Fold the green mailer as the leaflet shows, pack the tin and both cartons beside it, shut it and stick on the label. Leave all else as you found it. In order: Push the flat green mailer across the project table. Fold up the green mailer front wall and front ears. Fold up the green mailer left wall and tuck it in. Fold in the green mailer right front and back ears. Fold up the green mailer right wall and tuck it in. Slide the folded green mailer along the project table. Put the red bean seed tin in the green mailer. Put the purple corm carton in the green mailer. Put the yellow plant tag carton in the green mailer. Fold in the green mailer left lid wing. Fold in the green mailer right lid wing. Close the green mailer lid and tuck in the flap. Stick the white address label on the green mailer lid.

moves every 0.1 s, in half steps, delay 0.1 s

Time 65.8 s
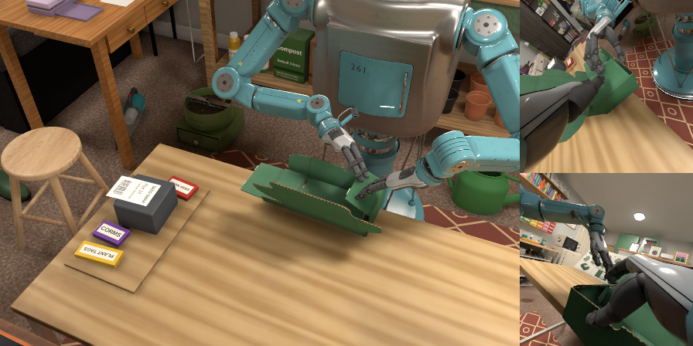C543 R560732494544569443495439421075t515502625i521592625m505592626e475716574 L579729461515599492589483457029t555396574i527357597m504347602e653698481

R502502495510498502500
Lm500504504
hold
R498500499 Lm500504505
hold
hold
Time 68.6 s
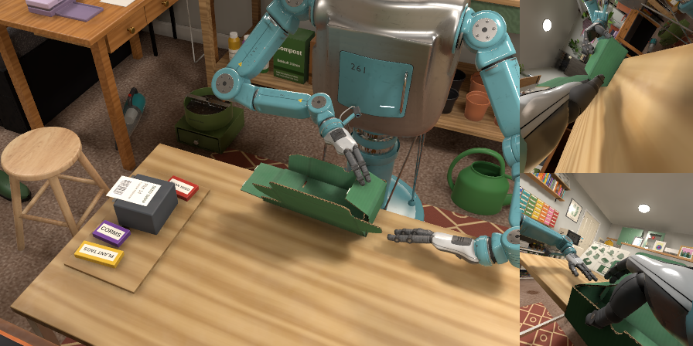C543 R560732493544572446496442419075t515502625i521592625m504592625e474715572 L587755435451587495575539447028t555396574i527357597m504349605e647707485

L460510466494502508500
Rm500498499 L458510472496502509500
L440508497498502505500
L423506520
Rm500498500 L428504533498500499500
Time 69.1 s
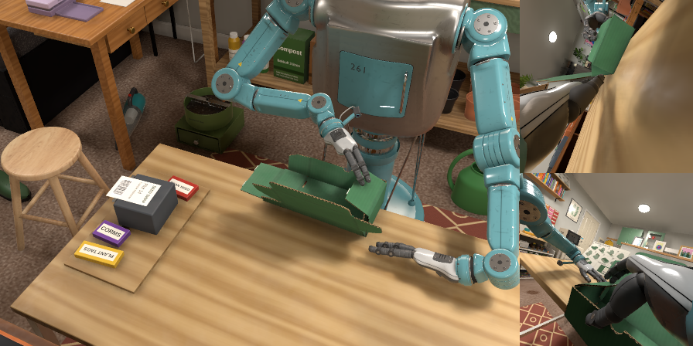C543 R560732493544572446496442419075t515502625i521592625m504592625e474715572 L573757431445583493571542444028t555396574i527357597m504349605e631703481

L441500532
L469500521
Rm499497501
hold
L502500501
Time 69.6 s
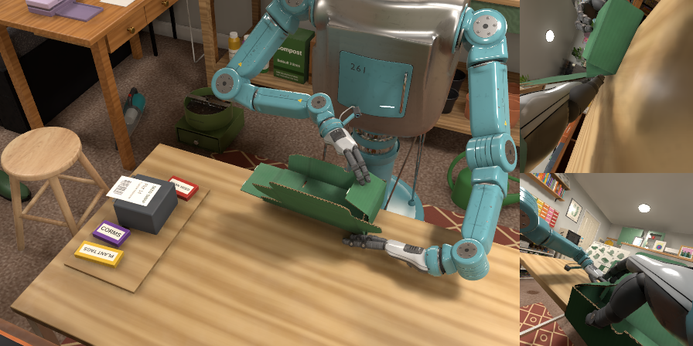C543 R560732493544572446496442419075t515502625i521592625m504592625e474715572 L563757436445583492571542443028t555396574i527357597m504349605e632708484

hold
hold
R498500499497494501500 L493496506499504502500
R497500497493490501500 L488492512500506500500
R496500498493490501500m500498500e487486500 L494492517500506500500e511500501
